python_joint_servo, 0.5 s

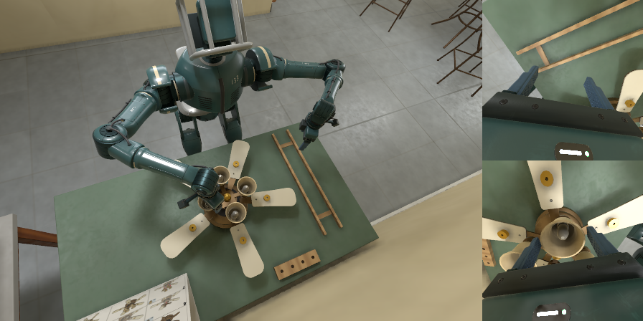R joints 114 36 -106 89 -71 88 114, 502 -178 208, 1 0 -100, -90 -44 -1, 88. L joints 99 70 -84 119 100 -102 -75, 376 305 196, 0 0 -100, 83 -56 0, 88. Torso joints 323. Base. Camera 715 -228 1024, -36 25 -90, 37 92 11
right.servo_j([1.982, 0.628, -1.857, 1.549, -1.245, 1.537, 1.986])
right.gripper.move(0.088)
left.servo_j([1.733, 1.229, -1.461, 2.070, 1.750, -1.775, -1.309])
left.gripper.move(0.088)
torso.move(0.323)
base.move(0.000, 0.000, 0.000)

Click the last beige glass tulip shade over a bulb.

right.servo_j([2.029, 0.644, -1.831, 1.542, -1.208, 1.604, 1.966])
left.servo_j([1.734, 1.229, -1.461, 2.071, 1.750, -1.775, -1.308])
